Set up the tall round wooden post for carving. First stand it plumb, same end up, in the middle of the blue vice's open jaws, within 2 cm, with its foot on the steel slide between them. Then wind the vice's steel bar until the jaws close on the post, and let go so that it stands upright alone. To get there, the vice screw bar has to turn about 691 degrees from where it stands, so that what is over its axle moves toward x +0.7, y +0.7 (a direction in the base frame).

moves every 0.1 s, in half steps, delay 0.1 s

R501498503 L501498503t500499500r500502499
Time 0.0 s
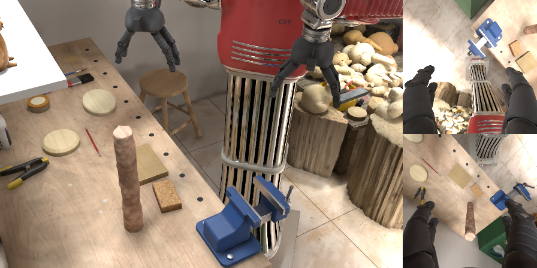C539 R468650518500600500596500473126t518426647i518574647m482574647r482426647e433606591 L564653484500600500404500527126t518573647i518426647m482426647r482575646e636608521

Lt500499499r500505498
Lt500485505
Lt500472507
Lt500472506
Lt500468502
Lt500466497
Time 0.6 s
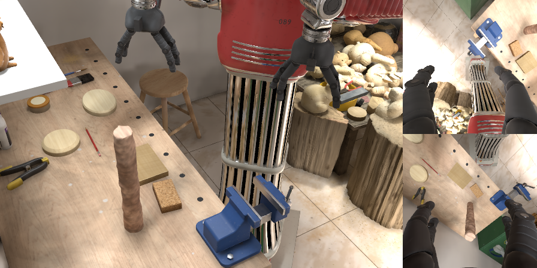C539 R468650518500600500596500473126t518426647i518574647m482574647r482426647e433606591 L564653484500600500404500527104t518546653i518426647m482426647r482579645e636608521

Lt500467494
Lt500468490
Lt500471486
Lt500473483
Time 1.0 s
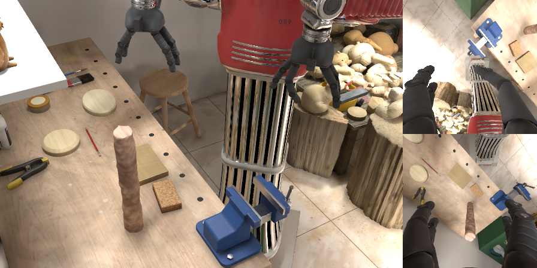C539 R468650518500600500596500473126t518426647i518574647m482574647r482426647e433606591 L564653484500600500404500527064t518506646i518426647m482426647r482579645e636608521

Lt500475480
Lt500480478
Lt500486478
Lt500492481
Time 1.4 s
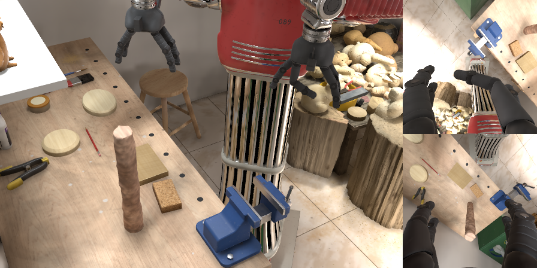C539 R468650518500600500596500473126t518426647i518574647m482574647r482426647e433606591 L564653484500600500404500527033t518475621i518426647m482426647r482579645e636608521

L501496503
L501494503t500499496
hold
Lt500500502
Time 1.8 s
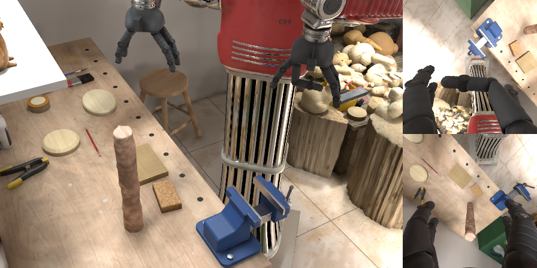C539 R468650518500600500596500473126t518426647i518574647m482574647r482426647e433606591 L564652484500600500404500527028t518470607i518426647m482426647r482579645e636608521

L501496503t500500502
Lt500500502
R501498503499500497500t500502500i500498500m500498500r500502500 L501500503501500503500
R499506502499504490500t500505500i500495500m500495500r500505500 L505510503502498508500
R497518501497510480500t500509500i500492500m500492500r500508500 L510524503505494516500
R493536501495520463500t500510500i500490500m500490500r500510500 L515544502507490532500
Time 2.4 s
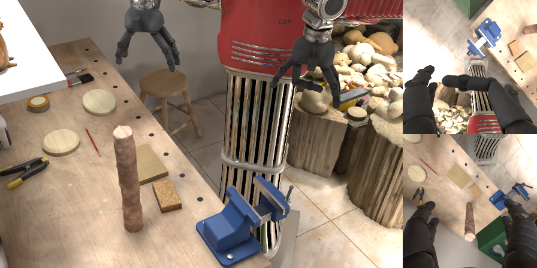C539 R468651518505600499595495471125t518430647i518570647m482570647r482430647e431609593 L565654485496600501404496526028t518470610i518426647m482426647r482579645e640611521

R489552499493528450500t500510500i500489500m500489500r500511500 L521564500510488544500
R485562498493536443500t500507500i500489500m500489500r500511500 L526574503509488549500
R486560497495538444500t500506500i500489500m500489500r500511500 L525574505508488548500
R481562496495542444500t500505500i500490500m500490500r500510500 L527576506505486549500
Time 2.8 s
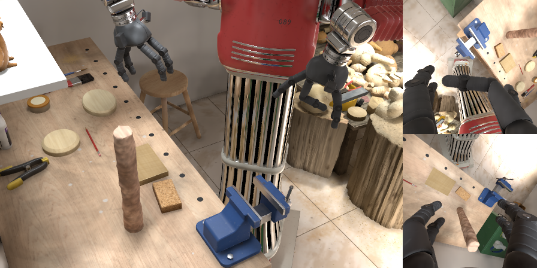C539 R467663517539592490579461452100t518441647i518557647m482557647r482443647e420624603 L568668485466594506408465517028t518470610i518426647m482426647r482579645e661627523

R482560495495544447500t500506500i500496500m500496500r500504500 L524574507503484548500e587574544
R481562494497546448500t500507500i500497500m500496500r500503500 L524574507501484544500e581564552
R477562492500546447500t500500501i500494500m500494500r500506500 L525574509500484541500
R475562491503546449500t500511500i500477498m500477498r500523498 L523574508497484537500
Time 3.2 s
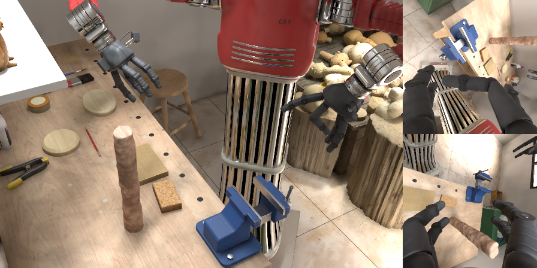C539 R464676515564571471540436434086t518449647i518550647m482550647r482450647e414638615 L572684486437577502423437507028t518470610i518426647m482426647r482579645e678641533

R475560488506546448500t500499500i500499500m500500499r500501500 L523574508497482535500
R474558485508546449500t500502499m500505500r500495500 L523572508496482532500
R471558482511546449500t500500499i500509500m500509500r500491500 L522570510495480529500
R471556482513544448500t500500499i500506499m500506500r500494499 L519568511494478527500
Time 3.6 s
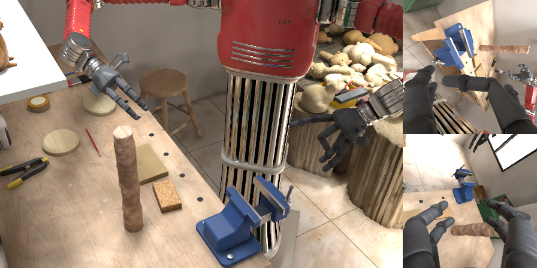C539 R458688511573546450490434425079t518450647i518545647m482546647r482455647e413648622 L576699487420559492441420499028t518470610i518426647m482426647r482579645e687652544

R470558481516542447500 L521570512495476525500
R466558479517540445500t500499500i500502500r500498500 L521568512497474521500
R465554476514538446500e504536489 L519564511497474517500
R471544479510530453500e506534490 L516554509498478512500
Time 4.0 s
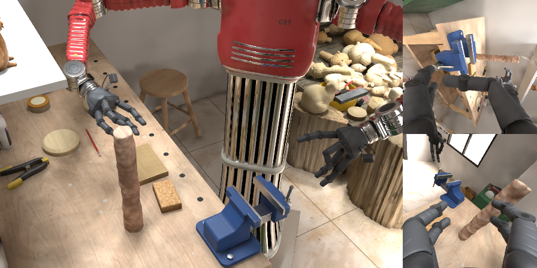C539 R451700506569524432445456429082t518451646i518549646m482549647r482451646e413656622 L580714488414545475456411492028t518470610i518426647m482426647r482579645e692659551

R476532482508522461500 L514542508500480509500
R479528484509518464500 L511534509501482507500
R478526486508518465500 L510534510501484507500
R480524487507516467500 L509530508502486505500
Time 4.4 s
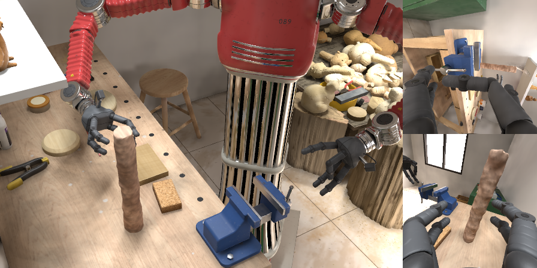C539 R445708502562510422425480437082t518451647i518549647m482549647r482451647e415663619 L583723490416539463463408487028t518470610i518426647m482426647r482579645e693666556

R482524487506516469500 L509528508503486504500
R488516489504512477500 L504520505501488503500
R491510492502508485500 L503514504501492503500
L503504504500496500500
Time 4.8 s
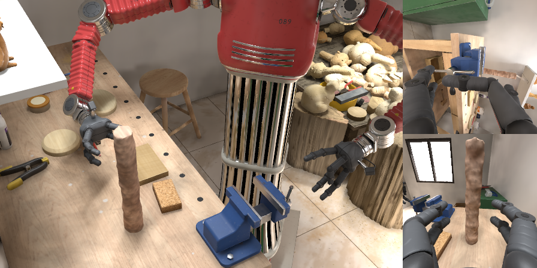C539 R442712499556501417417498444082t518451647i518549647m482549647r482451647e416668617 L584729490418537456467407482028t518470610i518426647m482426647r482579645e693673560

hold
hold
hold
hold
